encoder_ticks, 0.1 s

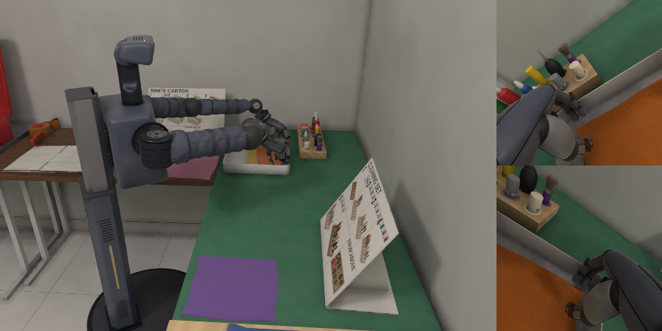R joints 86 0 -104 67 -132 80 -70, 655 35 43, 14 4 -99, 86 -50 10, 32, tips 15 23 125, 23 70 126, 6 70 125, -10 40 66, -22 39 59. L joints 74 26 -71 42 93 -48 -23, 759 206 44, 4 -14 -99, -86 50 -10, 32, tips 15 -23 125, 24 -70 126, 6 -71 126, -10 -40 66, -22 -39 60. Torso joints 606. Base. Camera -164 -1378 842, 38 81 -45, 90 -43 -1
3030,2043,862,2813,548,2963,1248,32,15,23,125,23,70,126,6,70,125,-10,40,66,-22,39,59,2888,2346,1242,2525,3102,1503,1785,32,15,-23,125,24,-70,126,6,-71,126,-10,-40,66,-22,-39,60,606,0,0,2048

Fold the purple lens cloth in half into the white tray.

3039,2047,866,2822,554,2971,1246,32,15,23,125,23,70,126,6,70,125,-10,40,66,-22,39,59,2894,2352,1241,2539,3097,1496,1798,32,15,-23,125,24,-71,125,6,-70,126,-10,-40,66,-21,-39,60,606,0,0,2048
